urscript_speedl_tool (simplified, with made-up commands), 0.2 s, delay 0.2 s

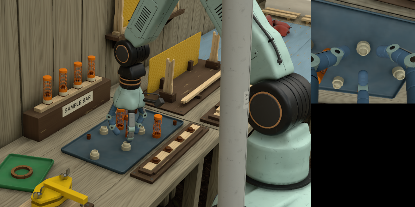R -31 717 1332, 0 100 0, -73 0 -68, 45, tips 0 -31 147, 26 15 147, -26 15 147. Base. Camera 776, 3 42 91, 100 -7 0

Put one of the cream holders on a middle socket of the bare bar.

speedl(in_tool([0.003, 0.000, 0.095, 0.00, 0.00, 0.00]), a=5)
rq_move(206)
set_thumb([0.000, 0.022, 0.000])
set_index([-0.015, -0.009, 0.000])
set_middle([0.015, -0.009, 0.000])
set_base([0.000, 0.000, 0.00])
